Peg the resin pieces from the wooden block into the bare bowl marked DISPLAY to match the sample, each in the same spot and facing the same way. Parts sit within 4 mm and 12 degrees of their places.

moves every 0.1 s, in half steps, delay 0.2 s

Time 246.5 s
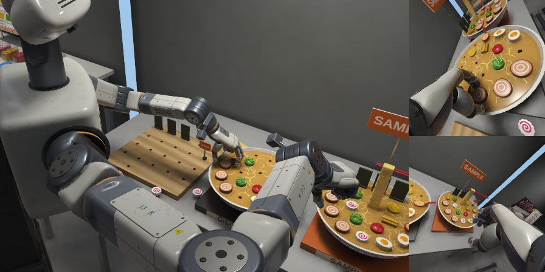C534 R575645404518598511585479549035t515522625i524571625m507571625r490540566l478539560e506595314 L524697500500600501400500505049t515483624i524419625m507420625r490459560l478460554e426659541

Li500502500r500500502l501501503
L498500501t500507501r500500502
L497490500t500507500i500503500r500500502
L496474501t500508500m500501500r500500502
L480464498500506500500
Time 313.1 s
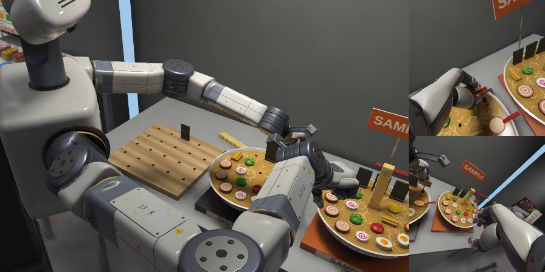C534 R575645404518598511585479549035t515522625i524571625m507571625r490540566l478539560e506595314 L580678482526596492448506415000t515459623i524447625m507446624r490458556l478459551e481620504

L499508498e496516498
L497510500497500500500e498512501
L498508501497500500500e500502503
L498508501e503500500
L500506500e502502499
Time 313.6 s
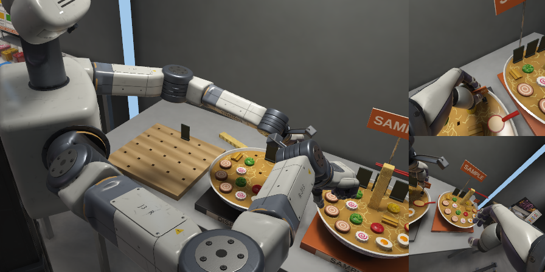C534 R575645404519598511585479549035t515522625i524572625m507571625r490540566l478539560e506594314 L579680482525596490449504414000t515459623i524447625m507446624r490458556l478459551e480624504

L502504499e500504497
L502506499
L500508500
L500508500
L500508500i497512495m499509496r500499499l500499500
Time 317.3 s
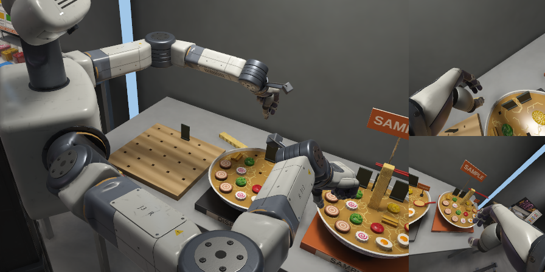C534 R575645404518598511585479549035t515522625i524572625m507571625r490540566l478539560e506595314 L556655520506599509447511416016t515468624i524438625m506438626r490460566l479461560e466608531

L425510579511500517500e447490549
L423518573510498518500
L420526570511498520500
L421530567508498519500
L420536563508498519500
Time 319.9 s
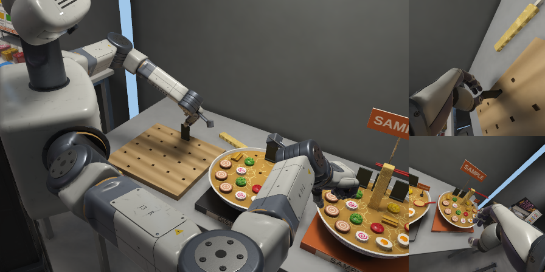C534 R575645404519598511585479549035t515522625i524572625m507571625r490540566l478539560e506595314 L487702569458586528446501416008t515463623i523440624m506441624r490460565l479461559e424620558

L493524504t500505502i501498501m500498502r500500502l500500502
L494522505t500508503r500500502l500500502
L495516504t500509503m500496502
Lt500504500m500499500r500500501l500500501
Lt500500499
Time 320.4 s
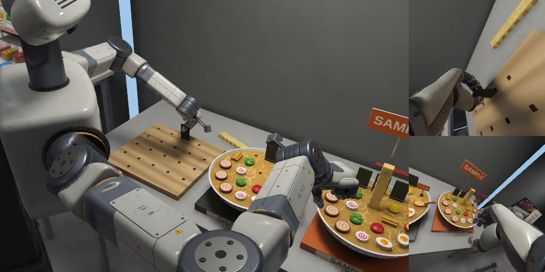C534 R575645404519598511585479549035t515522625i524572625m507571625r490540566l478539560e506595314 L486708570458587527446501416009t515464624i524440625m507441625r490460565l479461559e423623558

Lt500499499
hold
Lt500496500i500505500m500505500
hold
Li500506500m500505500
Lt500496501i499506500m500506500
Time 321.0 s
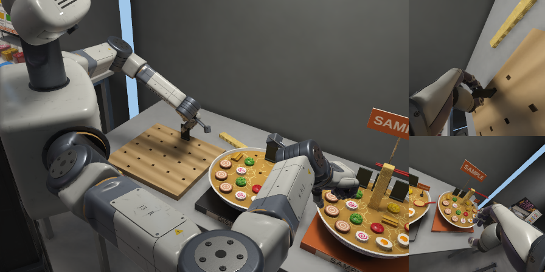C534 R575645404519598511585479549035t515522625i524572625m507571625r490540566l478539560e506595314 L486709571458587527446501416012t515467624i524440626m507440625r490460566l478461560e423623557

Li500506500m500505500
Lt500500499i499502499m500501499
Lt501491496i499504498m499503497r500500499l500500499
Lt502481492i498507496m499507495r500500497l501500497
Lt503477491i498509496m499509495
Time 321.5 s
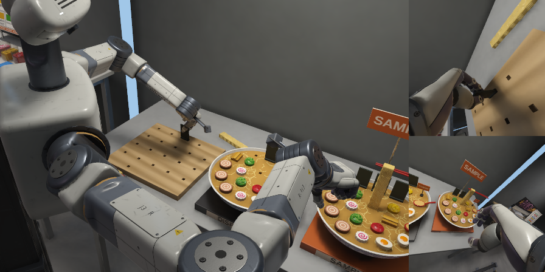C534 R575645404519598511585479549035t515522625i524571625m507571625r490540566l478539560e506595314 L486708571459587527446501416002t515464625i524447626m507447626r490460566l478461560e423623557

Lt502479491i497510495r500500497
Li497511495m499510495r500500497l501500498
Ll501500498
Lt502480492r500500497l500500498
Li497511496r500500497l500500498
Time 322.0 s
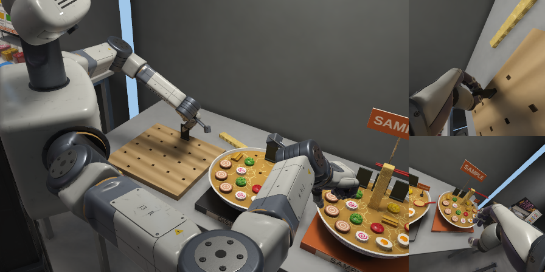C534 R575645404519598511585479549035t515522625i524571625m507571625r490540566l478539560e506595314 L486709571458587527446501416000t515461623i524447625m506447625r490460562l479461556e423623557

hold
Lr500499497l500499498
hold
hold
L500490500r499499499l500499499
L500474500e500482503
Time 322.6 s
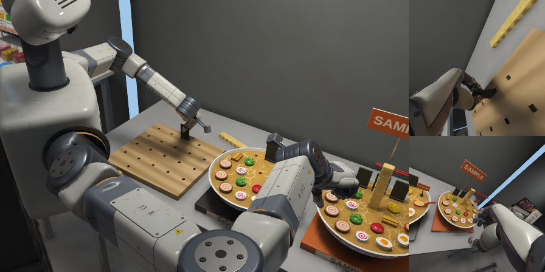C534 R575645404519598511585479549035t515522625i524571625m507571625r490540566l478539560e506595314 L486709571459587527446501416000t515461624i523447626m506447625r490459558l479460553e423623557

L506456495
L513440487r500499499l500499499
L529430476
L546422465
L556420455
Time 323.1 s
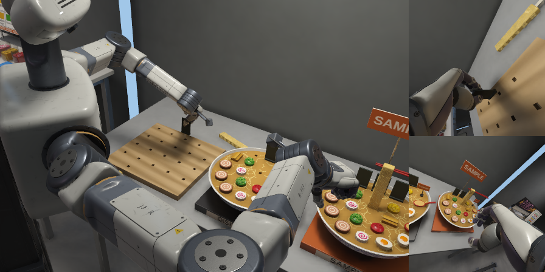C534 R575645404519598511585479549035t515522625i524571625m507571625r490540566l478539560e506595314 L487698569459587527446501416000t515461624i523447626m506447625r490458556l478458551e423619558

L560420451503502500500e556470483
L565426447e560466479
L568432444
L573448441502500499500
L580466437
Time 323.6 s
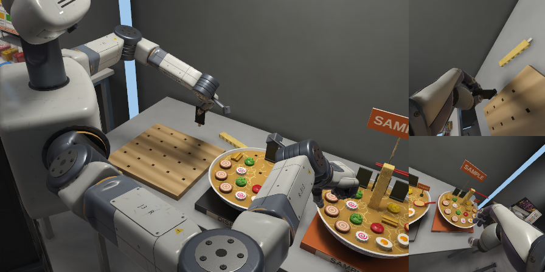C534 R575645404519598511585479549035t515522625i524571625m507571625r490540566l478539560e506595314 L503678557459587529445502416000t515461624i523447626m506447625r490458556l478458551e434612555

L585482433502502499500
L587492429e586502438
L587500429502502499500e581500432
Re500500500 L588502428503502497500
L587504429
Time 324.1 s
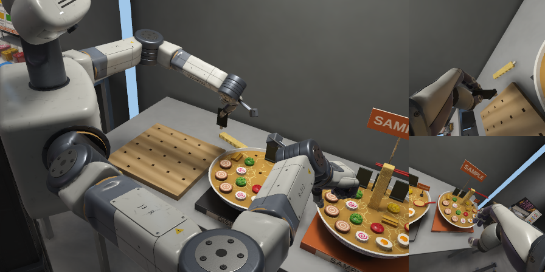C534 R575645404519598510585479549035t515522625i524572625m507571625r490540566l478539560e506595314 L524672540460587530445503417000t515461624i523447626m506447625r490458556l478458551e455611543

L585508431502502499500
L584506432
L579512436503502497500t501480492m500509496r500499500e556510398
L560522451
L533532473
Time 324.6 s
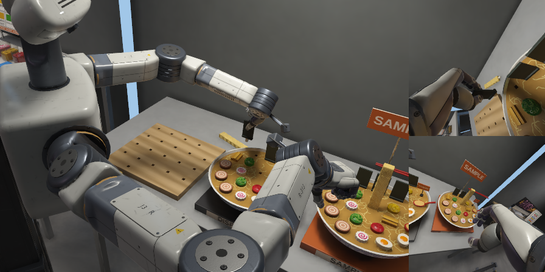C534 R575645404519598510585479549035t515522625i524572625m507571625r490540566l478539560e506595314 L544673523461586531444504417000t515461624i523447626m506447625r490458556l478458551e474615520

L511532494
L501518502
hold
hold
hold
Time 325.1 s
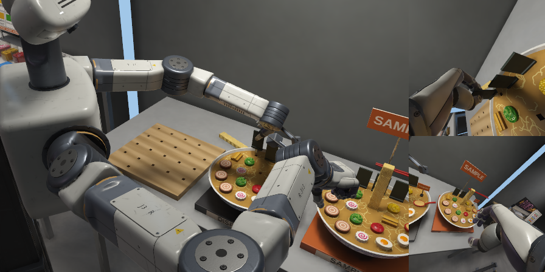C534 R575645404519598511585479549035t515522625i524572625m507571625r490540566l478539560e506595314 L553679516462586533443506418000t515461624i523447625m507446625r490457556l478458551e480619506

hold
hold
L501502502
L500506500
L502508499500498500500
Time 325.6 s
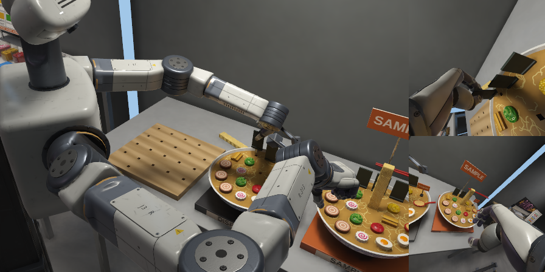C534 R575645404519598511585479549035t515522625i524571625m507571625r490540566l478539560e506595314 L553679516462586533443506418000t515461624i523447625m507446625r490457556l478458551e480619507

L502508499
L502510499502498499500
L502510499
L502510499e501514494
L500508500m498510495e497516500
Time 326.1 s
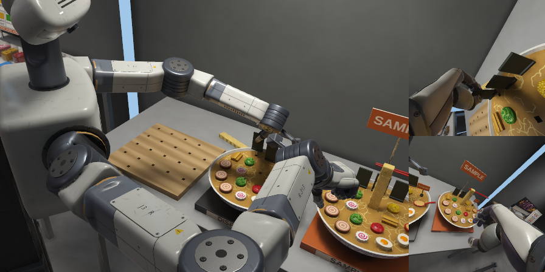C534 R575645404519598511585479549035t515522625i524571625m507571625r490540566l478539560e506595314 L553681516462586533444507417000t515461624i523447625m507446625r490457556l478458551e481620505

L499506498e500514500
L500504500
L500506500
L500506500
L500508500e496512498
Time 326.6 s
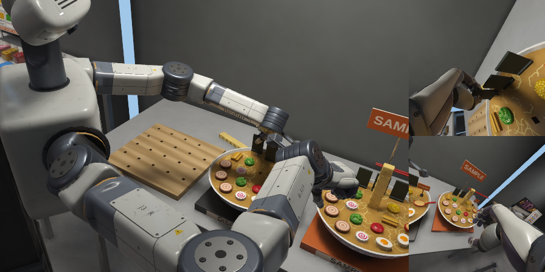C534 R575645404518598511585479549035t515522625i524571625m507571625r490540566l478539560e506595314 L553683516462586533444507417000t515461624i523447626m506446625r490457556l478458551e480623505

L500508500e496516498
L500510500
L500510500
L500508500
L500508500
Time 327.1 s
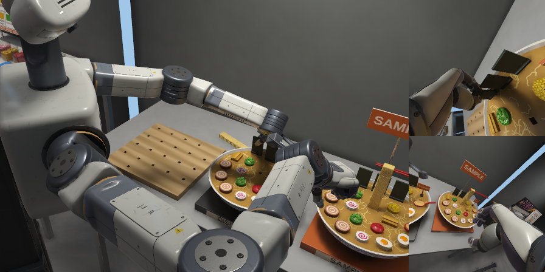C534 R575645404519598511585479549035t515522625i524572625m507571625r490540566l478539560e506595314 L553685516462587533444507417000t515461624i523447626m506446625r490457556l478458551e480626504

L500508500
hold
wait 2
Lt501490497i499505498m500505498
Lt500499500i500501500m500501500
Lt500502500i500498500m500498500
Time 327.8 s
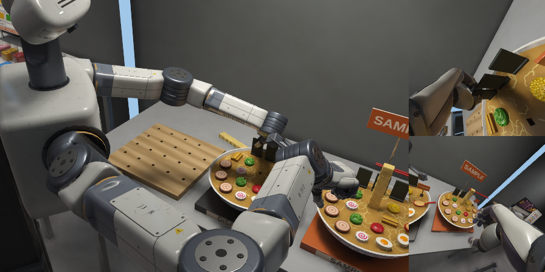C534 R575645404519598511585479549035t515522625i524572625m507571625r490540566l478539560e506595314 L553687516462586533444507417000t515461624i523447626m506446625r490457556l478458551e480627503

Lt500504500i500496500m500496500
Lt500510499i500490499m500488499r500501502l500501501
Lt500519500i500481500m500481500r500500504l501503503
Lt500514500i500484500m500485500r500501504l500501504
Lr500502506l500501503
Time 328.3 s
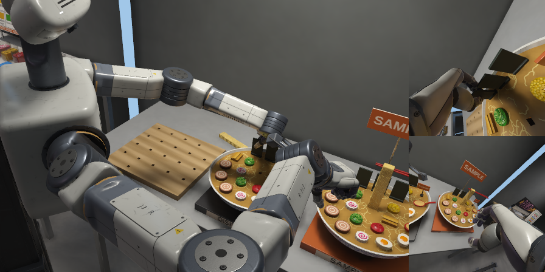C534 R575645404519598511585479549035t515522625i524572625m507571625r490540566l478539560e506595314 L553687516462586533444507417009t514466624i523443625m506442625r490457556l478458551e480627503

Lr500502505l500499504
Li501500500r500501504l501501505
hold
Lr500500502
L500490500
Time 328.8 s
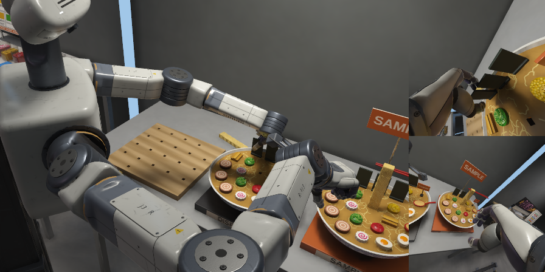C534 R575645404519598511585479549035t515522625i524571625m507571625r490540566l478539560e506595314 L553687516462586533444507417038t515480624i523427625m506427625r490460564l478460557e480627503

L500472500
L494456512499500498500
L487448534496502495500
L475452564492504494500
L467458589488506492500
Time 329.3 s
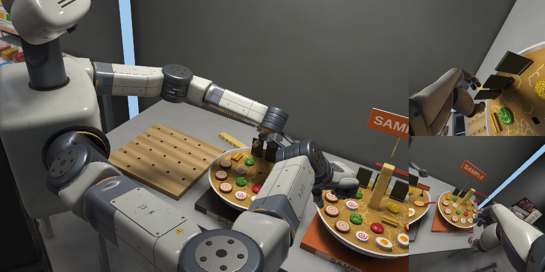C534 R575645404518598511585479549035t515522625i524571625m507571625r490540566l478539560e506595314 L553682517462587533444507417038t514480624i524427625m506427625r490460566l479461559e479624506

L459470605487510490500e430474614
L458480609486512486500
L456490611485510484500
L458494609483510485500
L458506609483512485500
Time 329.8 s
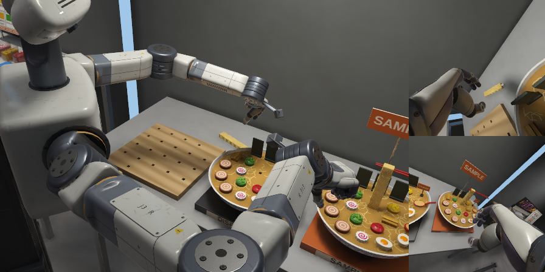C534 R575645404518598511585479549035t515522625i524572625m507571625r490540566l478539560e506595314 L545672539472592527439505421038t514480624i524427625m506427625r490460566l479461559e464618533

L459524605483512485500e410508560
L463546597485512484500e421516546
L467568586486510486500
L471586572487510487500
L475596561487510487500
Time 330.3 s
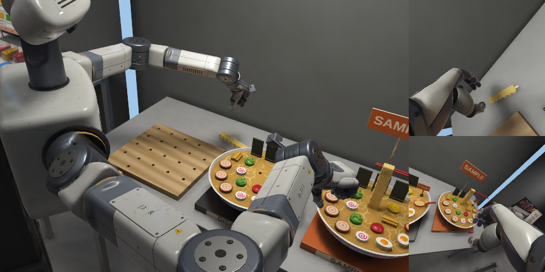C534 R575645404519598511585479549035t515522625i524571625m507571625r490540566l478539560e506595314 L535677566487598514432502427038t514480624i524427625m506427625r490460566l479461559e441620551

L479600553487508487500
L481602549488508489500
L485592538492506491500e496536493
L492576522
L499548508497502497500
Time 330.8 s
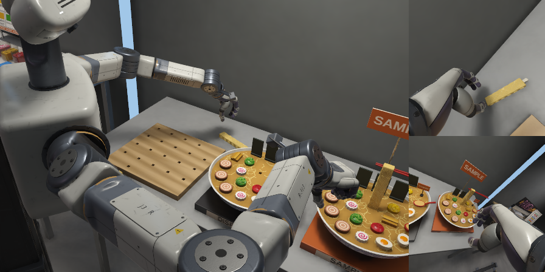C534 R575645404519598511585479549035t515522625i524572625m507571625r490540566l478539560e506595314 L529701582498600503426501433038t514480624i524427625m506427625r490460566l479461559e432631553

L500522500499500498500
hold
hold
hold
L501516502
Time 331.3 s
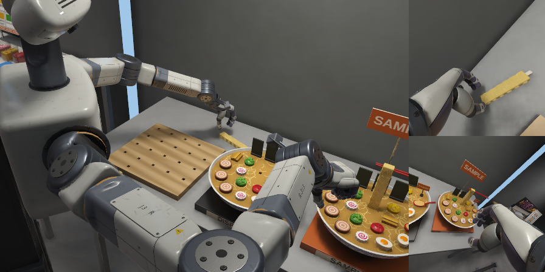C534 R575645404518598511585479549035t515522625i524572625m507571625r490540566l478539560e506595314 L528712585501600501425502434038t514480624i524427625m506427625r490460566l479461559e433635551

L501532502502502499500
L500540500
L498536501
L500532500499500498500
L500528500
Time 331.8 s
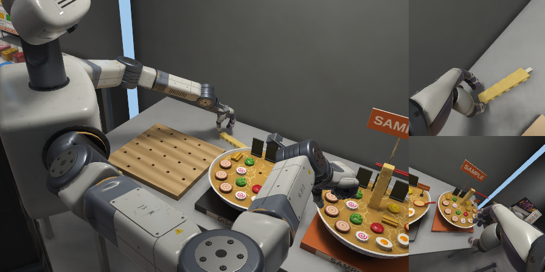C534 R575645404519598511585479549035t515522625i524572625m507571625r490540566l478539560e506595314 L528717585502600502424502435038t514480624i524427625m506427625r490460566l479461559e434638550

L500526500
L502522499
L500514500
hold
hold
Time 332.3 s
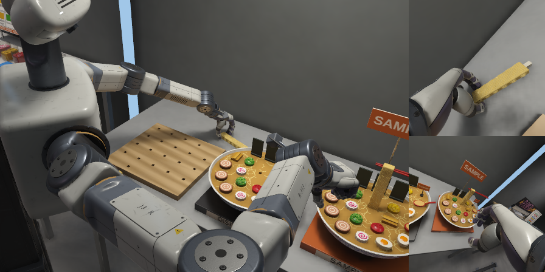C534 R575645404519598511585479549035t515522625i524572625m507571625r490540566l478539560e506595314 L528724585502600501424502435038t514480624i524427625m506427625r490460566l479461559e436642547

L500502500t501499501
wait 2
Lt500494500i500505500m500505500
hold
Lt500494500i500505500m500505500
Lt500494500i500506500m500505500
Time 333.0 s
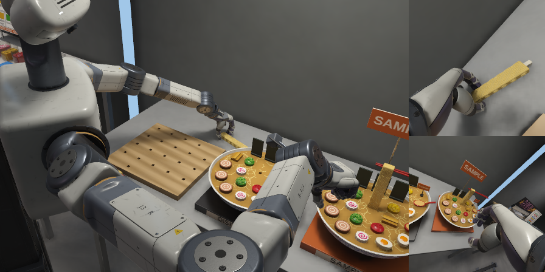C534 R575645404519598511585479549035t515522625i524572625m507571625r490540566l478539560e506595314 L528725585502600501424502435034t515478625i524429626m506429625r490460566l479461559e436642547

Lt500494500m500505500
Lt500498500i500501500m500505500
Lt501492498i499503499m500502499
Lt502483495i499507498m500506497r500500498l500500498
Lt502475492i498511497m499509496r500500497
Lt502475492i498512497m499510496l501500497
Lt502475492i498513496m499511495r500500497l501499497
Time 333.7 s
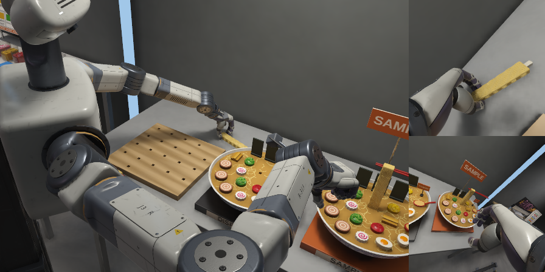C534 R575645404519598511585479549035t515522625i524572625m507571625r490540566l478539560e506595314 L528725585502600501424502435026t515475625i524434626m507434626r490460566l479461559e436642547

Lr500500497
Ll500500498
Lm500511496r500500497l500500498
hold
Lr500499497l500499498
hold
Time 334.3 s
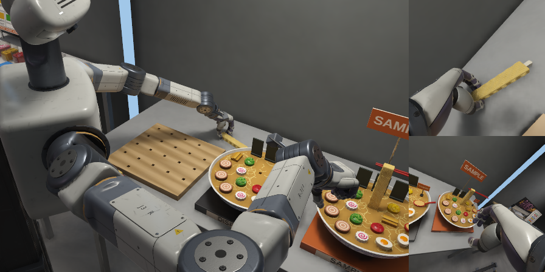C534 R575645404519598511585479549035t515522625i524572625m507571625r490540566l478539560e506595314 L528725585502600501424502435024t515474624i524434626m506434625r490460560l479460554e436642547

hold
L500500500r499499498l500499498
L500484500
L500464500503500500500
L502438493507504499500r500498499e479464525
L505420483513508500500
L505404475520512502500
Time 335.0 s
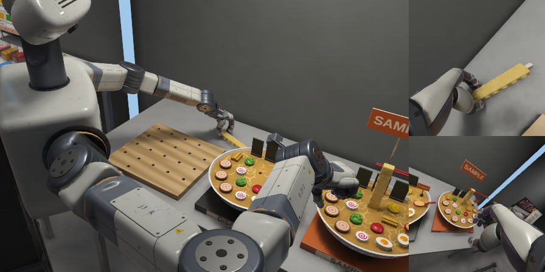C534 R575645404518598511585479549035t515522625i524571625m507571625r490540566l478539560e506595314 L528721585502600502425503434024t514474624i524434626m507434625r490458556l478459551e435640548

L506396469525514503500
L508392468525516503500
L509392467527518504500e485456517
L509394467528518503500e489452514
L508394468528516503500
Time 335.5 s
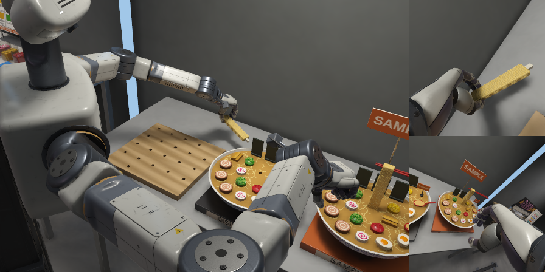C534 R575645404518598511585479549035t515522625i524572625m507571625r490540566l478539560e506595314 L529697579502598520418513444024t514474624i524434626m507434625r490457556l478459551e428630555

L508392468527516501500
L508396465527516504500
L508400460529518504500
L511408453531518503500e508466501
L511426447531518503500e516472497
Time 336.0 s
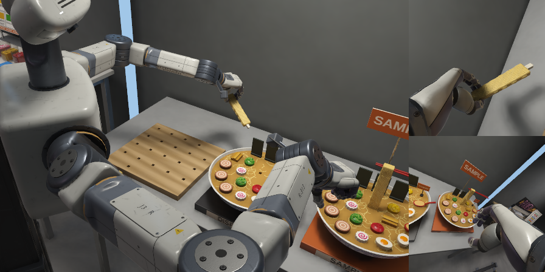C534 R575645404519598511585479549035t515522625i524571625m507571625r490540566l478539560e506595314 L531669572505590544410523462024t514473624i524434626m507434625r490457556l478459551e426619557

L513440440533520502500e517476496
L515460433531520503500
L517472429532520505500
L517486426534518503500
L518494424533520502500
